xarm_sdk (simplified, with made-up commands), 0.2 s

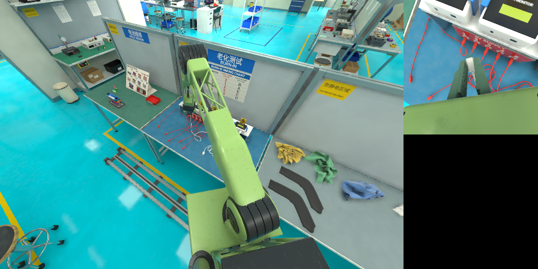R 1006 125 172, 56 -5 -83, -9 -100 0, 15. Base. Head -10 52. Camera 14 182 1088, 61 -11 -79, -17 -99 0
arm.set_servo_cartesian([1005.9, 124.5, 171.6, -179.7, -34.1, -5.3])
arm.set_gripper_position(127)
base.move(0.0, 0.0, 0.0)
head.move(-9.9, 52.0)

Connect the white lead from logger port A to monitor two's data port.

arm.set_servo_cartesian([1005.5, 111.3, 171.7, -180.0, -33.1, -13.1])
arm.set_gripper_position(0)
base.move(-0.2, -0.2, 0.0)
